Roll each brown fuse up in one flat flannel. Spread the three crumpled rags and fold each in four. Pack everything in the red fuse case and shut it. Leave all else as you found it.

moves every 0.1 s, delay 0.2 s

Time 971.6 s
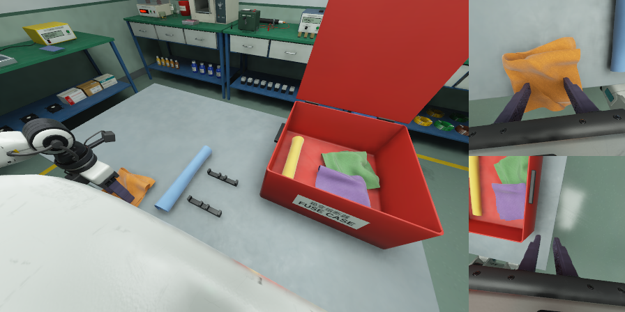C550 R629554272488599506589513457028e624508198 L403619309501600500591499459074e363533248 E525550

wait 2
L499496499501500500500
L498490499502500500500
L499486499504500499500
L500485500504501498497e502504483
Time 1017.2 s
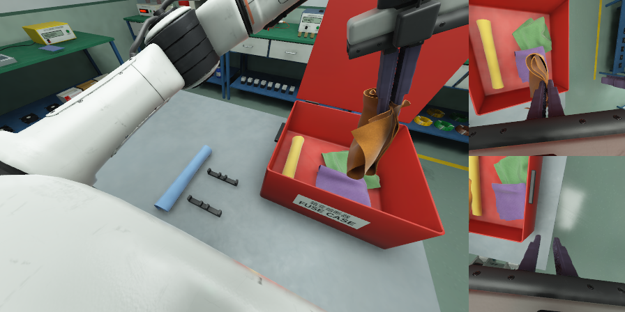C550 R630554272488599505589513457028e624508198 L576544312542589484584455468005e482518315 E525550

L525528491500500498500
L522527491
L519526491
L518526491
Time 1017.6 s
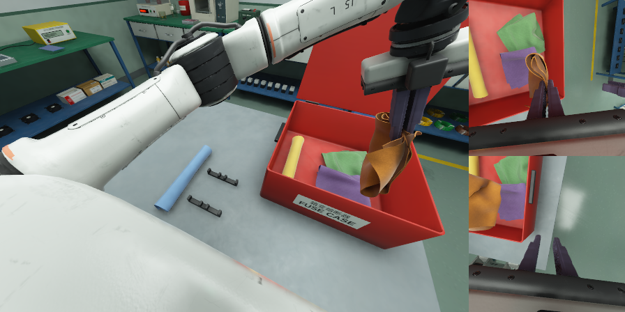C550 R630554272488599505589513457028e624508198 L587556308544588483582453469005e488524312 E525550

L517526492
L516526493
L513523494
L510518495
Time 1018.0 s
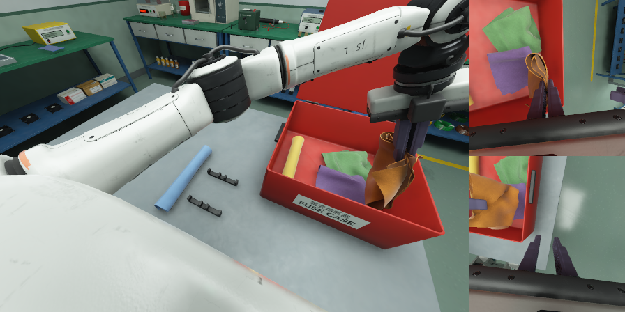C550 R630554272488599505589513457028e624508198 L595568304544588483582453469005e494529307 E525550

L505510498
hold
L500499500
hold
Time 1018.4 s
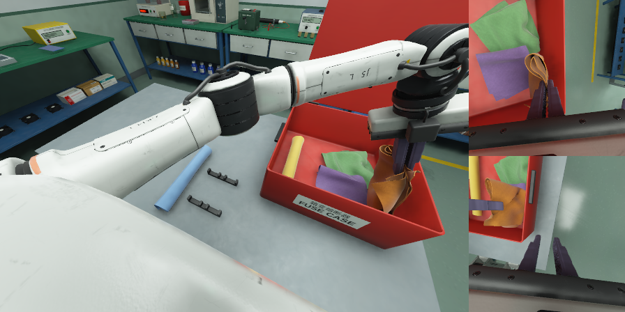C550 R630554272488599505589513457028e624508198 L599575302545588483582452469005e496531306 E525550

L500500499500501500500
L500500500
hold
hold
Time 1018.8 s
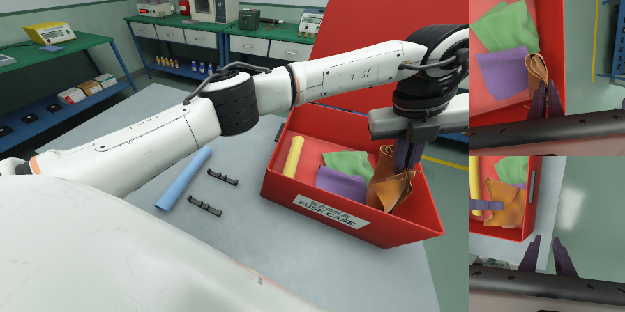C550 R630554272488599505589513457028e624508198 L599574302544588483582452468005e496531305 E525550

E490499
E466497
E433494
E401490
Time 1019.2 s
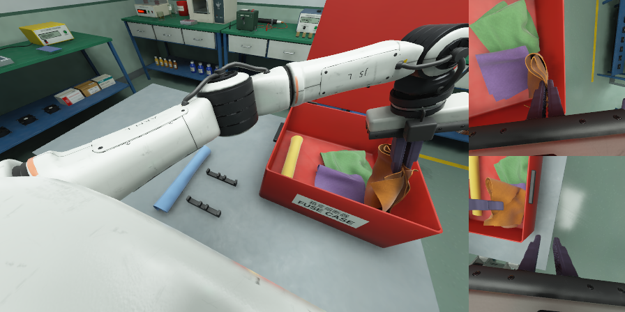C550 R627554278488599505591513461028e625508204 L595574307545588485583452472005e493531305 E522550

E379488
E371487
E379488
E403490
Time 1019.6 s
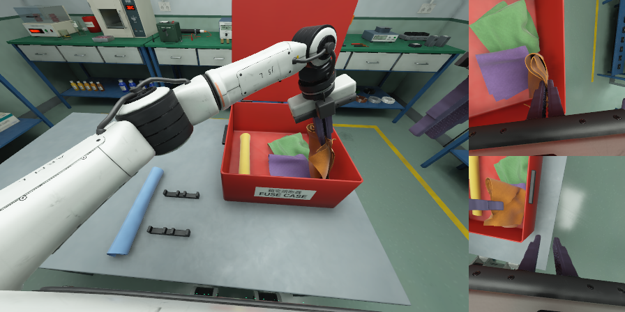C547 R591555332487599499599513508028e623509264 L549575342547588507587452514005e459532294 E495547

E438494
hold
hold
hold
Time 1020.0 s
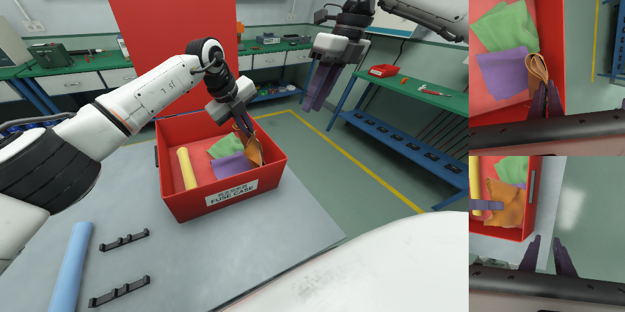C545 R551555356488599494591513540028e604510303 L508576353542588522577452542005e439533277 E476545

hold
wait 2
L501508499
L501515498
L499517497
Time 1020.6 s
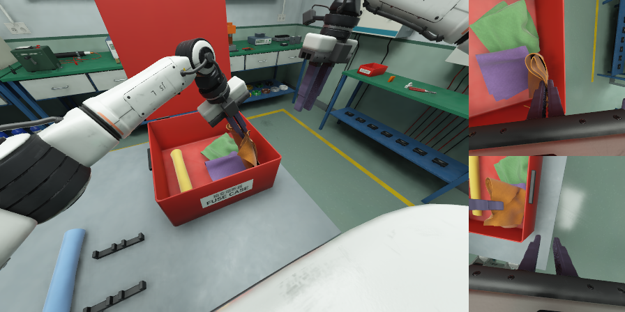C545 R549555357488599494590513541028e603510305 L507576353542588523577452543005e438534276 E475545

L497516496
L492515495498501499500
L487513494497502498500
L483513493495503498500
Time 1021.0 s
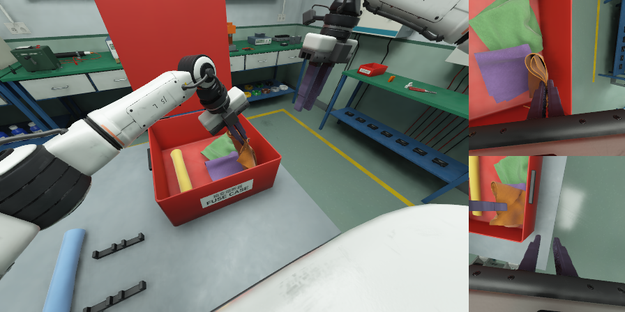C545 R549555357488599494590513541028e603510305 L506584351542588523577452543005e435538275 E475545

L480515492494503499500
L478517493493503500500
L479517494494503500500
L488510496496502500500
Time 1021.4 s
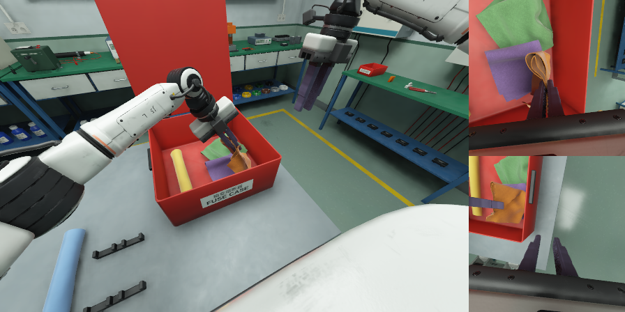C545 R549555357488599494590513541028e603510305 L498590348545588514577454543005e430542274 E475545

L496504498
hold
hold
hold
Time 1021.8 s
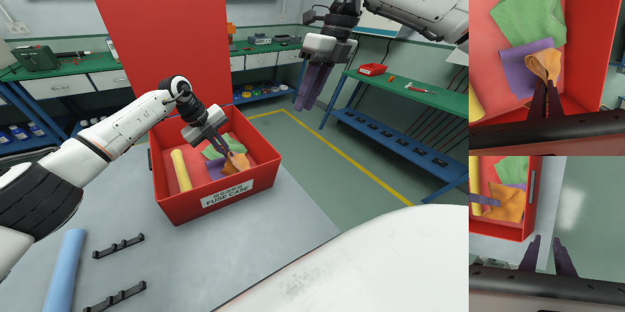C545 R549555357488599494590513541028e603510305 L493594347545589509578456544005e430543274 E475545

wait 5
L497512497503502498500
L494523494506503496500
L492528493507504496500
L493526494507504497500
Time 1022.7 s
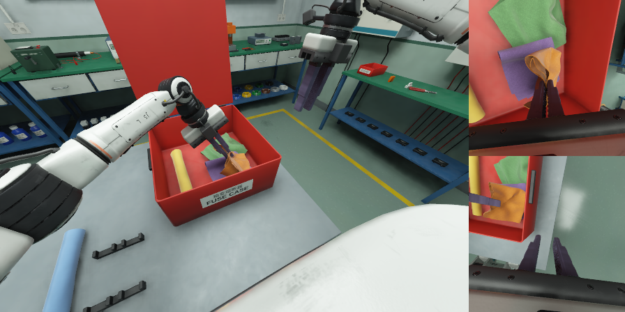C545 R549555357488599494590514541028e602510305 L493598346546588511579454541005e424548272 E475545

L494523496507505498500e487522489
L493520498506505499500
L489516501505505500500
L485512503504505501500
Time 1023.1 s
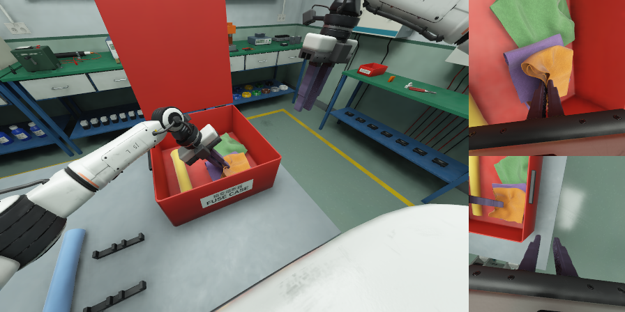C545 R549556357488599494590513541028e603510305 L490609344551584516579447530005e418558267 E475545

L483507504503505502500
L483504504502504503500
L485502504501503503500
L488501503500502503500
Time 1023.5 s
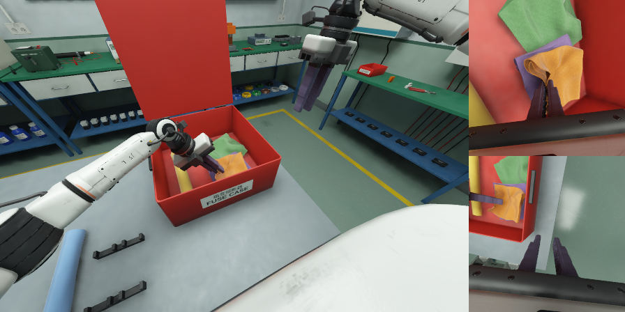C545 R549556357488599494590513541028e603510305 L483614345551584517582447522005e416559266 E475545

hold
L499500500
hold
hold
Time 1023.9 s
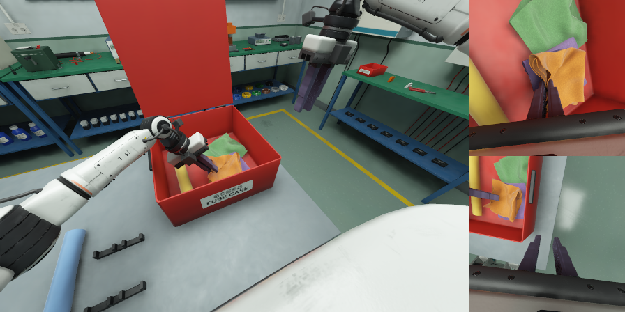C545 R549556357488599494590513541028e603510305 L479614346548586517584449520005e416558266 E475545

hold
L501500501500500500510
L503500501500500500524
L506499501500500501500
L506498501499500502500
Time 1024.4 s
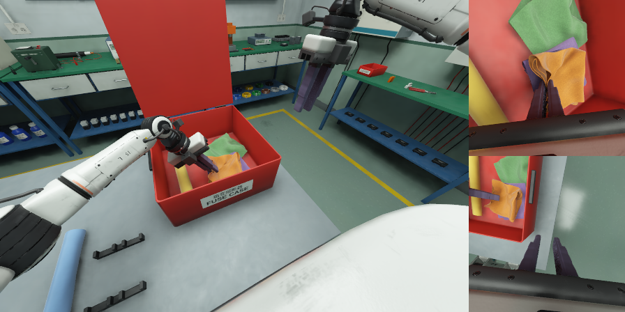C545 R549556357488599494590513541028e603510305 L480614346548586517584449520011e416558267 E475545

L500498500498500504500
L493499498497500506500
L489499497496500509500
L487499496495500511500
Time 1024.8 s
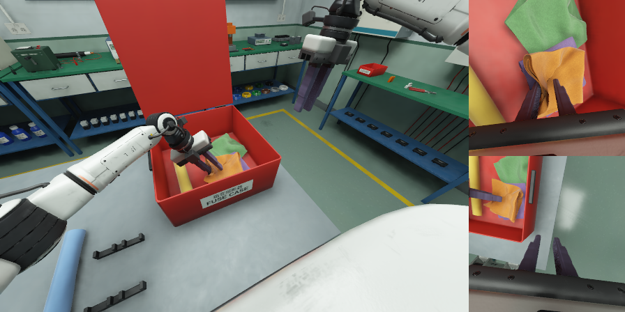C545 R549556357488599494590513541028e603510305 L480613346543589514587454521029e419555269 E475545

L487497497495500512500
L487495497494500513500
L489490497495500512500
L491485497497500511500
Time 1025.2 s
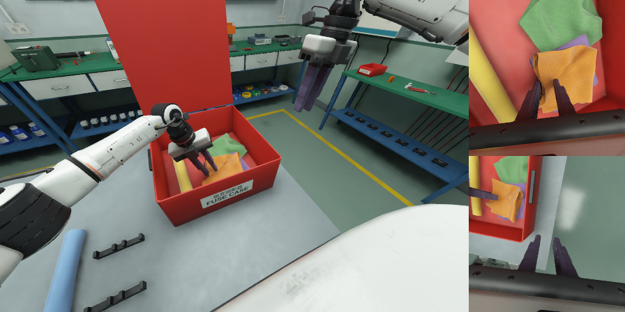C545 R549556357488599494590513541028e603510305 L474612345527596507593472524029e425548272 E475545

L494476497499500510500
L500467497501499507500
L506460499502499502500
L510460500502500498500
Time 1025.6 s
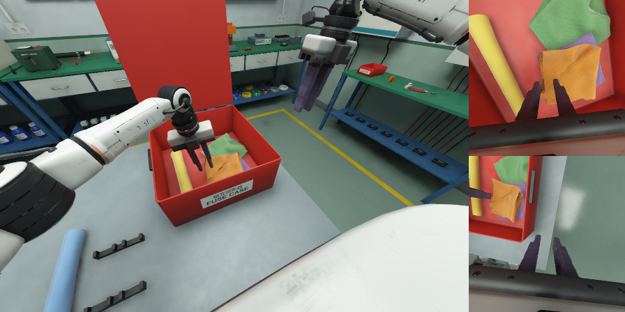C545 R549556357488599494590513541028e603510305 L472602343513599505596486525029e427540274 E475545

L508475501
L503492500
hold
hold
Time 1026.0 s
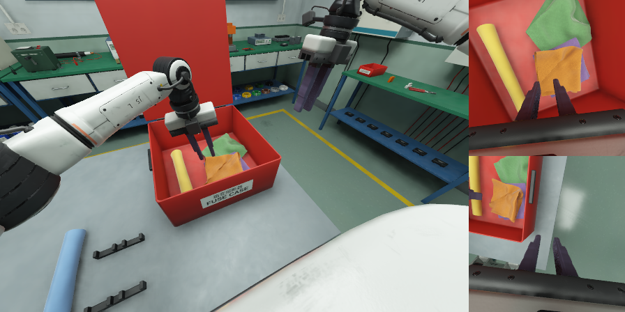C545 R549556357488599494590513541028e603510305 L475590344515599507596484525029e428535274 E475545

R497501500501497500507 L497485497
R493502499501493500513 L494468493
R490502498502491499500 L491458490
R490503499502490499519 L491457488
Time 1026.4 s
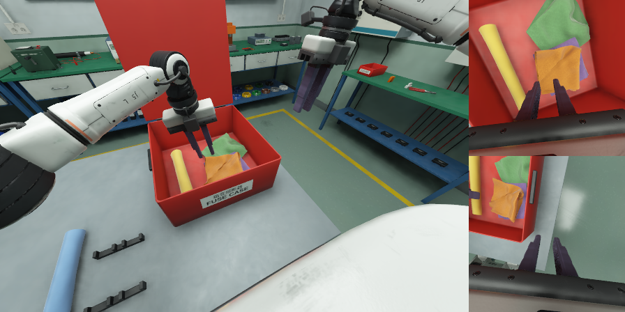C545 R548556357488599494588513546028e602510305 L473584342515599507596484525029e426531274 E475545

R489503499502489499500 L489464487
R488503499502488499507 L488475485499500500505
R487503498502488499500 L484487482
R487504498502488499506 L481496479500499501510
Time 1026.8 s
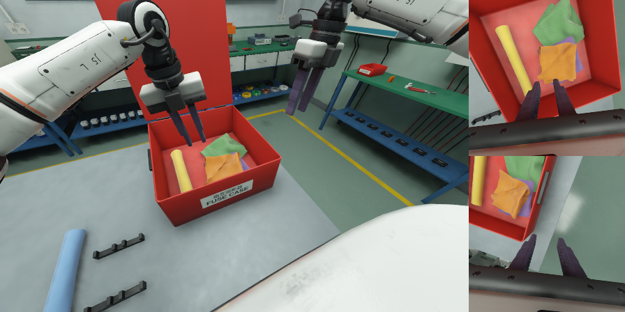C545 R543558356491599496579510560054e600509307 L469568336515599507596484525029e419524271 E475545

R486505498502487499500 L477501475500498503500
R485505498502487499506 L473501470500498505515e467497482
R482504497502486499500 L469501467500498506500e465493478
R479505496501486499505 L467500464500497506505e465488474
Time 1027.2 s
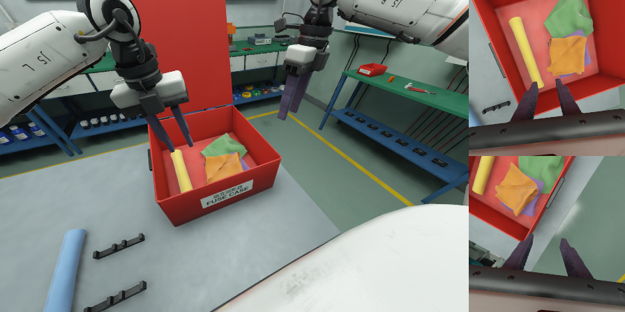C545 R537560356493600497566506575066e596508309 L459567325510599509596488527044e406524265 E475545

R476506495501485499500 L465501462499497506500e466489471
R473507494502483499506 L464502462500497506505e468492469
R470507494502483498500 L464501463500497506500e470491467
R469507494501483498506 L464501463500497505506e472489464
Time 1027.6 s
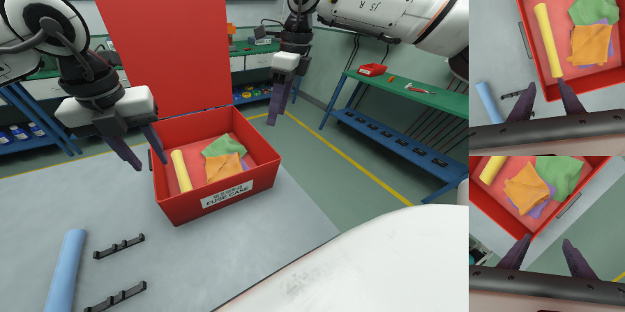C545 R526562354496600498546503589077e590507312 L444568309501599511595496531054e390520252 E475545

R469509494501482499500 L467501465501497504500e474494463
R471510493501483499505 L469502468501498503500
R473511494501484500500 L470505470501498502500
R477512496501485500506 L471510471501498501504
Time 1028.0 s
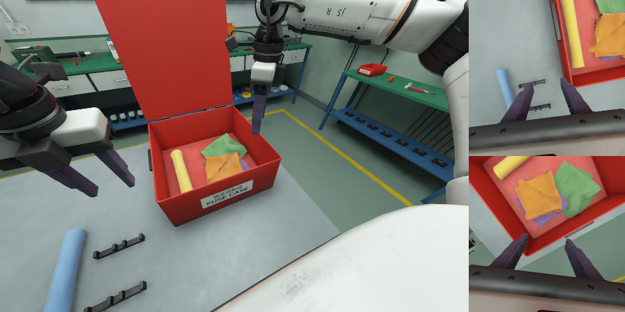C545 R513566351499600499521501598088e580506317 L429568294494599513594501535060e378518236 E475545

R483513497500487500500 L472517471501498501500
R487514497500489500500 L471522470501498501500
R492519498500490500500 L471528470502498501500
R495524499500491500500e497506503 L472531472502498501504
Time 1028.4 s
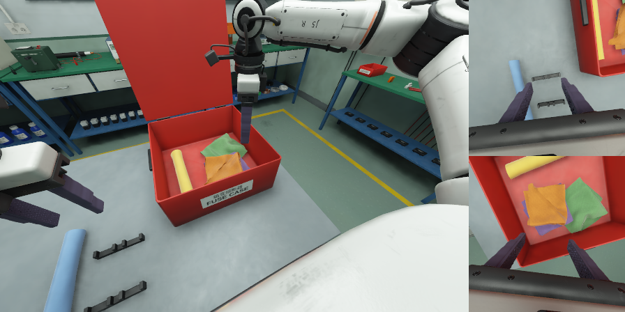C545 R505572349500600500501500600094e574507319 L416575281492598516593501538064e370524217 E475545

R497532500500493500500 L473532473
R497537500501493500500 L474532474501499500500
R498539499500494500500 L477531476502498500500
R499537499500494501500 L480528478502498501504
